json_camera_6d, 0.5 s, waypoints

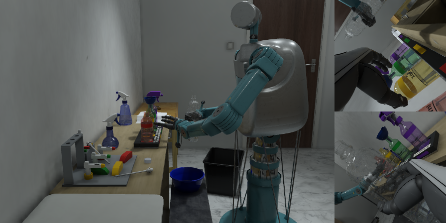R 162 36 1734, 21 13 -97, -98 9 -20, 39, tips 14 16 123, 21 75 125, 4 66 128. L -36 51 1519, -92 -15 37, -40 20 -90, 76, tips 15 -1 125, 21 -92 126, 4 -92 125. Base. Camera 1225, -2 -98 -21
{"right": {"position": [0.162, 0.036, 1.734], "rotation": [-0.056, -0.987, -0.149, -0.976, 0.085, -0.201], "gripper": 0.039, "thumb": [0.014, 0.016, 0.123], "index": [0.021, 0.075, 0.125], "middle": [0.004, 0.066, 0.128]}, "left": {"position": [-0.036, 0.051, 1.519], "rotation": [-0.056, 0.968, 0.245, -0.395, 0.203, -0.896], "gripper": 0.076, "thumb": [0.015, -0.001, 0.125], "index": [0.021, -0.092, 0.126], "middle": [0.004, -0.092, 0.125]}, "base": [0.000, 0.000, 0.000]}

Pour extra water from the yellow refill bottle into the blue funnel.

{"right": {"position": [0.162, 0.036, 1.734], "rotation": [-0.055, -0.987, -0.151, -0.976, 0.085, -0.201], "gripper": 0.025, "thumb": [0.015, 0.040, 0.119], "index": [0.020, 0.066, 0.124], "middle": [0.005, 0.047, 0.121]}, "left": {"position": [-0.026, 0.052, 1.515], "rotation": [-0.058, 0.968, 0.246, -0.396, 0.204, -0.895], "gripper": 0.076, "thumb": [0.015, -0.001, 0.125], "index": [0.021, -0.092, 0.126], "middle": [0.004, -0.092, 0.125]}, "base": [0.000, 0.000, 0.000]}
